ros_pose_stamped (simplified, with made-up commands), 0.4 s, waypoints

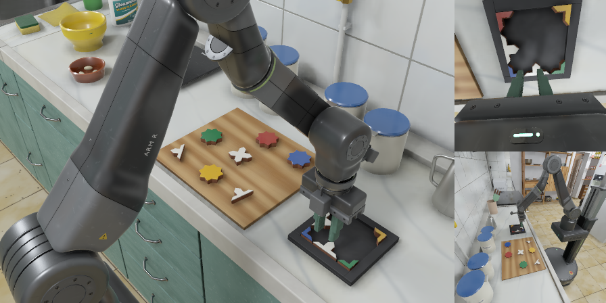R 522 -112 57, 0 0 -100, 3 -100 0, 24. Base. Camera -22 -480 773, 49 60 -63, 76 -65 -2
pose: {position: {x: 0.5224, y: -0.1117, z: 0.0572}, orientation: {x: -1.000, y: -0.013, z: -0.001, w: 0.001}}
gripper: {position: 0.0242}
base: {forward: 0.0000, left: 0.0000, turn_left: 0.000}

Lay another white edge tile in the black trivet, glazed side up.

pose: {position: {x: 0.4978, y: 0.0464, z: 0.0710}, orientation: {x: -0.999, y: 0.050, z: 0.001, w: -0.002}}
gripper: {position: 0.0422}
base: {forward: -0.0001, left: -0.0001, turn_left: 0.000}
